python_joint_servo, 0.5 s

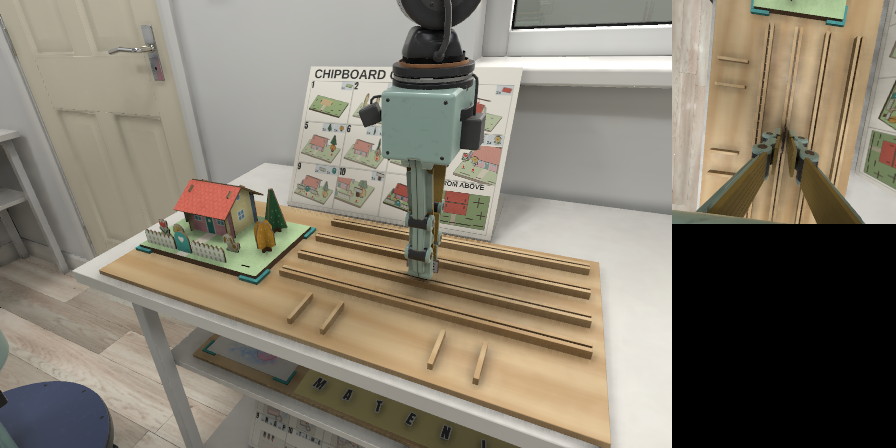R joints 67 52 83 0 45 -157, 389 -829 55, 0 0 -100, 100 0 0, 12. Torso joints 18. Base. Camera -94 -961 382, 77 43 -47, 46 -89 -6
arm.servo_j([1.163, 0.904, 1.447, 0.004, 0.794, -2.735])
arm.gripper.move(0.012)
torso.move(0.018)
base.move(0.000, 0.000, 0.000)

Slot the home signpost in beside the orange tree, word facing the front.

arm.servo_j([1.163, 0.888, 1.448, 0.004, 0.809, -2.735])
arm.gripper.move(0.000)
